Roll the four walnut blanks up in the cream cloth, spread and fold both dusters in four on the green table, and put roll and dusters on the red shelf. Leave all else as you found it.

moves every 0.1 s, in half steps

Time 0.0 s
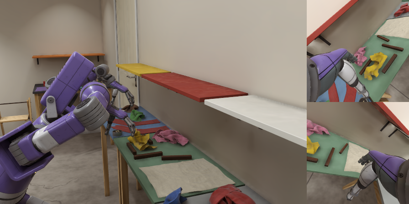C512 R459606570500600500600500495096t515488623i521606624m504606625r487607622e445564496 L452595668500600500400500505096t515512623i521394624m504394625r487393622e357569676

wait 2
R500502500 L500502500
Re500496500 Le498492502
Re500490498 Le497486504
Re500488498 Le497484504
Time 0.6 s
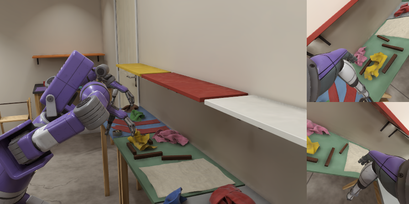C512 R459606570500600500600500495096t515488623i521606624m504606625r487607622e445563496 L452595668500600500400500505096t515512623i521394624m504394625r487393622e357568676

Re500488498 Le495484503
Re500486498 Le495480503
Re500482498 Le495476505
R500502500e500480498 L500502500e495472505
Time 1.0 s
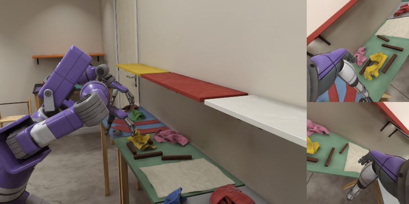C512 R459606570500600500600500495096t515488623i521606624m504606625r487607622e444559496 L452596668500600500400500505096t515512623i521394624m504394625r487393622e356564677

Re500480500 Le495470505
Re500480500 Le495470505
Re500478500 Le495468505
Re500478500 Le497466506
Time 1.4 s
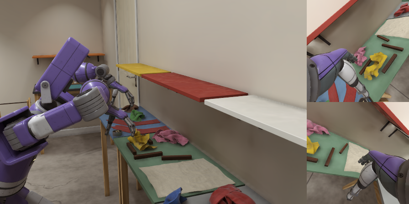C512 R459606570500600500600500495096t515488623i521606624m504606625r487607622e444555496 L452596668500600500400500505096t515512623i521394624m504394625r487393622e354557678

Re500476500 Le497464506
Re500478500 Le497464504
Re500480502 Le499466504
Re500480502 Le499468504
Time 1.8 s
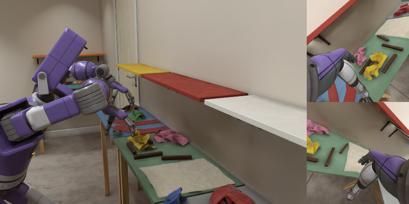C512 R459606570500600500600500495096t515488623i521606624m504606625r487607622e445550496 L452596668500600500400500505096t515512623i521394624m504394625r487393622e354550679

Re500480502 Le501468506
Re502480502 Le501468506
Re500478502 Le503466507
Re499478504 L500500500e503466505
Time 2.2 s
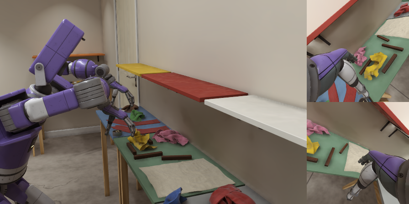C512 R459606569500600500600500495096t515488623i521606624m504606625r487607622e445546497 L452596668500600500400500505096t515512623i521394624m504394625r487393622e354543680

Re499478504 Le503468505
R500498500e499480504 Le503470507
Re499480504 L500498500e505472507
Re500484502 Le503476505
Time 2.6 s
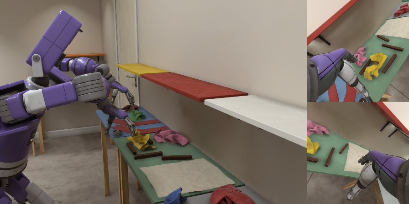C512 R459606570500600500600500495096t515488623i521606624m504606625r487607622e445541498 L452596668500600500400500505096t515512623i521394624m504394625r487393622e355537682

Re500488502 Le504482503
Re500490502 L500498500e502486502
R500498500e500490502 Le502490502
L500498500
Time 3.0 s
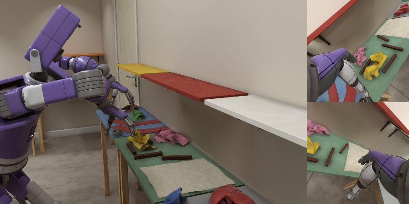C512 R459606570500600500600500495096t515488623i521606624m504606625r487607622e444539498 L452596668500600500400500505096t515512623i521394624m504394625r487393622e355533682

R500498500
hold
hold
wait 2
B503499504
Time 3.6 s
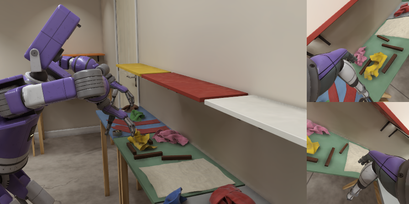C512 R459606570500600500600500495096t515488623i521606624m504606625r487607622e444539498 L452596668500600500400500505096t515512623i521394624m504394625r487393622e355533682

B511496516
B522492533
B533489549
B542487561
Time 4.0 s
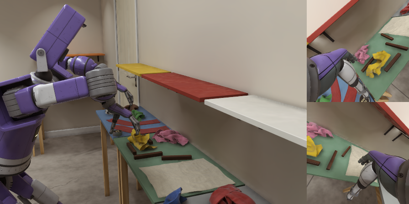C512 R464606574500600500600500501096t515488623i521606624m504606625r487607622e457539503 L450595672500600500400500499096t515512623i521394624m504394625r487393622e353533679

B548485568
B548485569
B545486565
B539488558
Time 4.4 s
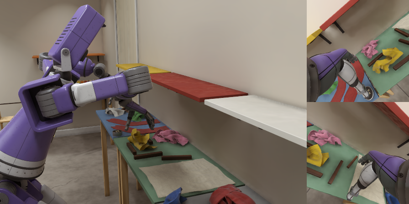C512 R481606590500600500597500523096t515488623i521606624m504606625r487607622e487539518 L447596683500600500403500477096t515512623i521394624m504394625r487393622e350533670

B531490545
B519494528
B507498511
hold
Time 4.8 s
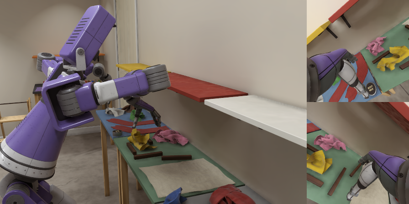C512 R487606599499600500595501532096t515488623i521606624m504606625r487607622e500539527 L445596688500600500405500468096t515512623i521394624m504394625r487393622e349533666

hold
hold
hold
hold
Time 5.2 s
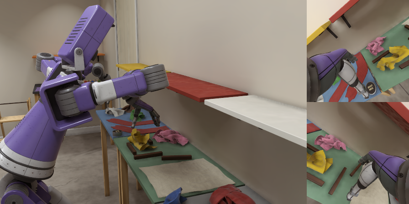C512 R486606599500600500595500532096t515488623i521606624m504606625r487607622e499539527 L444596688500600500405500468096t515512623i521394624m504394625r487393622e349533666

hold
hold
hold
R496504499501502504500
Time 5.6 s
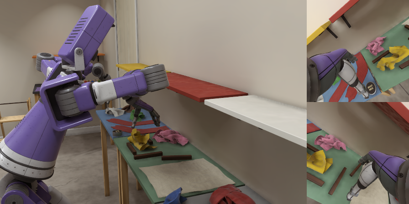C512 R486606599499600500595500532096t515488623i521606624m504606625r487607622e499539527 L444596688500600500405500468096t515512623i521394624m504394625r487393622e349533666

R489510496502504513500
R479516494500506520500e504506489
R471520492501510529500e501504492
R461522491503514537500e505510485
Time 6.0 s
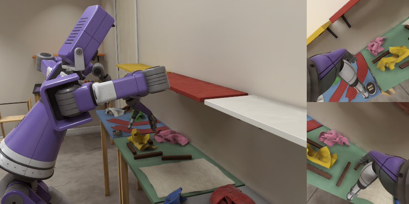C512 R481609597483598502595516526096t515488623i521606624m504606625r487607622e500540525 L444595688500600500405500468096t515512623i521394624m504394625r487393622e349533666

R451524489504518543500e506514481
R441520489504522552500e507516475
R432514491505528560500e508520471
R427504496506534566500e506522471
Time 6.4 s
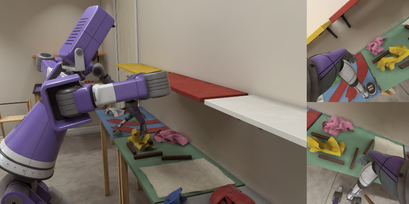C512 R466613596447584511585552511096t515488623i521606624m504606625r487607622e501544521 L444596688500600500405500468096t515512623i521394624m504394625r487393622e349534666

R424492502507538572500e504522468
R425476508508546577500e503524464
R432466516505552582500e503530462
R443448524504556586500e501532462
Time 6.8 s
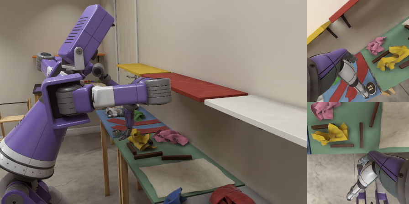C512 R450605599419544538544589491096t515488623i521606624m504606625r487607622e502549514 L444596688500600500405500468096t515512623i521394624m504394625r487393622e349533666

R463432534501562590500e500532459
R484422540499570593500e499534453
R512418543496574597500e497532453
R541422542494574597500e494532454
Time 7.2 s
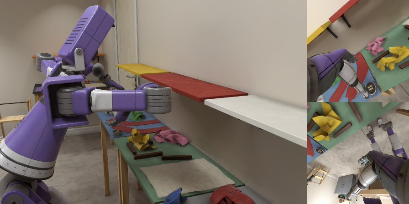C512 R449587609436493577471595485096t515488623i521606624m504606625r487607622e501555505 L444596688500600500405500468096t515512623i521394624m504394625r487393622e349533666

R571428542489578600500e491536449
R599444535487580601500e488538447
R620466523483580601500e487530453
R635488509481580600500e485530450
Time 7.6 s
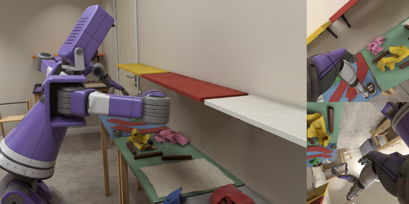C512 R473577616501480598414550511096t515488623i521606624m504606625r487607622e499561495 L444596688500600500405500468096t515512623i521394624m504394625r487393622e349533666

R638512493479576598500e483530452
R637536475478574598500
R628558459476570593500
R614574446475568591500
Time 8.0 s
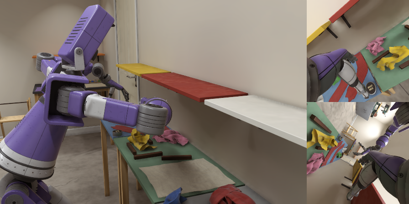C512 R503587610554518582417492556096t515488623i521606624m504606625r487607622e496567485 L444596688500600500405500468096t515512623i521394624m504394625r487393622e349533666

R591582438476562585500e481516462
R570588430475558581500e480516464
R551588426475554577500e480514466
R533584425478548573500e481508470
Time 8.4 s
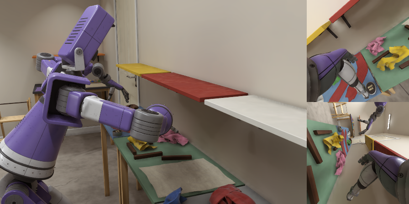C512 R517607594557565550460468586096t515488623i521606624m504606625r487607622e492570477 L444595688500600500405500468096t515512623i521394624m504394625r487393622e349533666

R517578430480542565500e483508472
R506570434481538557500e484508477
R497560440482532552500e486506479
R491548449486526544500e487504481
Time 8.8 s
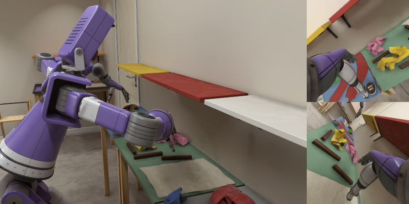C512 R517621581537588529494471595096t515488623i521606624m504606625r487607622e488571472 L444596688500600500405500468096t515512623i521394624m504394625r487393622e349533666

R490538457487522536500
R490528468490518529500
R490520476492512519500
R494510487496506509500
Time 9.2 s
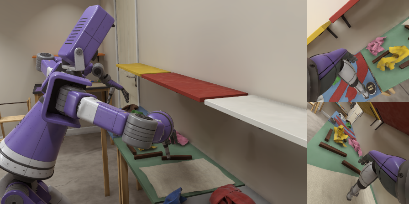C512 R514628572520596518513479597096t515488623i521606624m504606625r487607622e486571470 L444595688500600500405500468096t515512623i521394624m504394625r487393622e349533666

R497504495
R500500500500500502500
hold
hold
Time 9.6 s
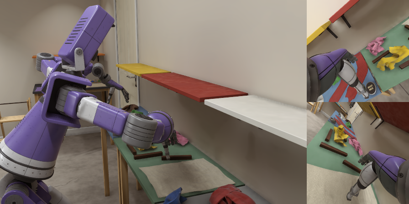C512 R514629572518597518514480597096t515488623i521606624m504606625r487607622e486571469 L444595688500600500405500468096t515512623i521394624m504394625r487393622e349533666

L506508491t500498501i500502501m500502500r500502500
L512514480500500502500t500493501i500507501m500508500r500508500
L520524467499500504500t500489501i500511501m500512500r500512500
L526530460499500504500t500488500i500513500m500512500r500512500
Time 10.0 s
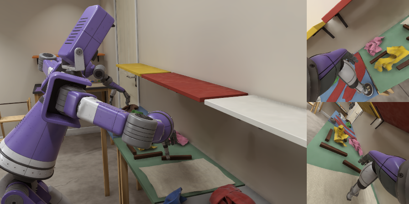C512 R514629572519597518514480597096t515488623i521606624m504606625r487607622e486571469 L447599683498600500405498468084t515503624i521404626m504404625r488403622e351534668

L529534457497500504500t500488500i500511500m500512500r500512500
L529534455497500504500t500488500i500511500m500512500r500512500
L529532455499500504500t500486500i500512500m500512500r500512500
L529532457499500504500t500487500i500512500m500512500r500512500
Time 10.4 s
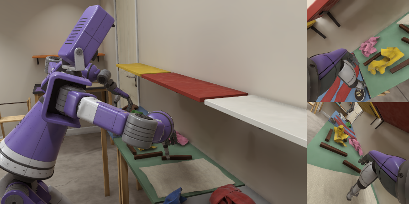C512 R514629572519597518513480597096t515488623i521606624m504606625r487607622e486571469 L453606673495600499405495468053t515487624i521419625m504418625r488418622e358539673

L529532455499500504500t500489500i500512500m500512500r500512500
L529532457499500504500t500493500i500505500m500505500r500505500
L527532454497500504500t500498500i500504500m500504500r500504500
L525530454497500504500t500498500m500502500
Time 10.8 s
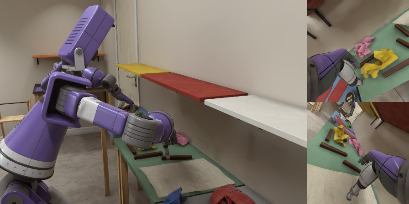C512 R514629572519597518513480597096t515488623i521606624m504606625r487607622e486571469 L459613664493600497406492468037t515479624i521428626m504427625r488427622e367548679

L524528450t500496499i500505499
L524526450499500504500t500499500i500501500
L522526449
L520524447499500504500
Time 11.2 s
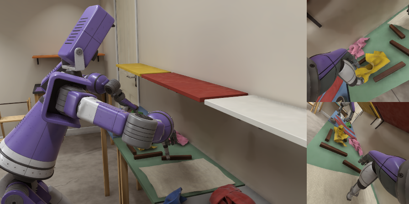C512 R514629572519597518513480597096t515488623i521606624m504606625r487607622e486571469 L464619653490599497406490468034t515478624i521430625m504428625r488428622e377559682

L519522444i500499500
L518522446499502504500
L516526446e551550497
L516526450e548542495
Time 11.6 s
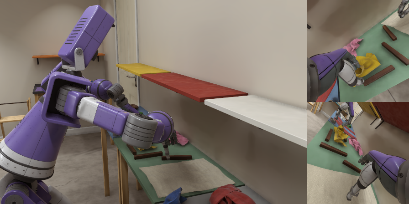C512 R514628572519597518514480597096t515488623i521606624m504606625r487607622e486571469 L467624642488599496406487469035t515478624i521429625m504429625r488428622e388570682

L511532453500500498500
L503538462501500496500
L493548470501500492500
L488552477504500489500
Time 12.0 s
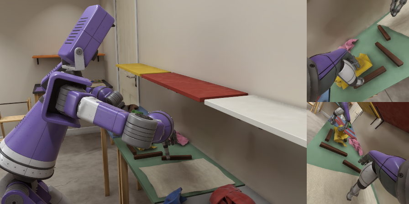C512 R514629572519597518514480597096t515488623i521606624m504606625r487607622e486571469 L468631635491600497406490468035t515478624i521429625m504429625r488428622e393578680

L489544484504500491500
L492534488501500492500
L497518495
L498508500
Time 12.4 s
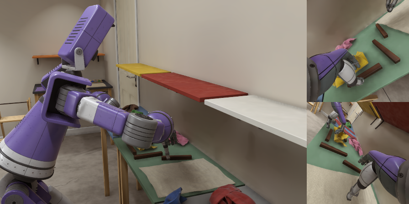C512 R514629572519597518513480597096t515488623i521606624m504606625r487607622e486571469 L466638632497600499405496468035t515478624i521429625m504429625r488428622e391582679

hold
hold
L500504500
L500512500500500498500
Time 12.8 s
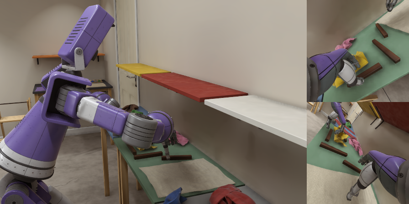C512 R514629572519597518513480597096t515488623i521606624m504606625r487607622e486571469 L466639632496600499405496468035t515478624i521429625m504429625r488428622e391582679

L498520500
L496524499500500498500
L498526500503500496500
L498526500
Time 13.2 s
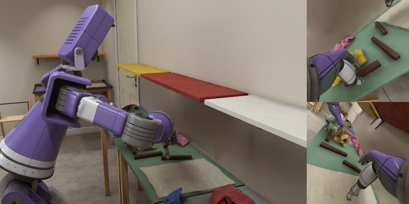C512 R514629572519597518513480597096t515488623i521606624m504606625r487607622e486571469 L466644632499600500405499468035t515478624i521429625m504429625r488428622e390584678

L498522500501500496500
L500516498
hold
L500502500
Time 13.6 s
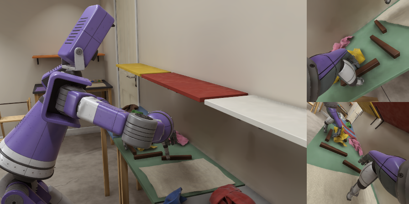C512 R514629572519597518513480597096t515488623i521606624m504606625r487607622e486571469 L466647632500600500405500468035t515478624i521429625m504429625r488428622e390586678

hold
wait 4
Lt500497500i500503500m500503500r500503500
Lt500495500i500505500m500505500r500505500
Lt500495500i500505500m500505500r500505500
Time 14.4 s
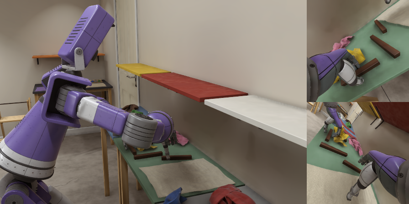C512 R514629572519597518513480597096t515488623i521606624m504606625r487607622e486571469 L466647632500600500405500468030t515476624i521431625m504431625r488430622e389585678

Lt500496500i500505500m500505500r500505500
Lt500496500i500505500m500505500r500505500
Lt500496500i500505500m500505500r500505500
Lt500496500i500505500m500505500r500505500
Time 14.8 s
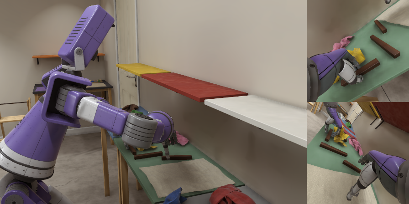C512 R514629572519597518513480597096t515488623i521606624m504606625r487607622e486571469 L466647632500600500405500468018t515471624i521437626m504437625r488437622e389585678

Lt500496500i500505500m500505500r500505500
Lt500497499i500502499m500501499r500506500
Lt500490497i500506498m500503498r500506500
Lt501483495i499509497m500504498r500503499
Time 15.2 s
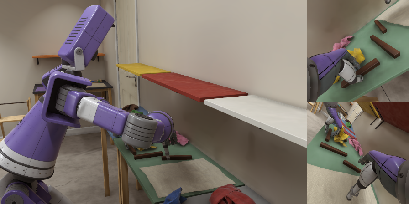C512 R514629572519597518513480597096t515488623i521606624m504606625r487607622e486571469 L466647632500600500405500468016t515471625i521440626m504440625r487441622e389585678

Lt501481494i499510496m500505498r500504498
Lr501504498
Lr501503499
hold
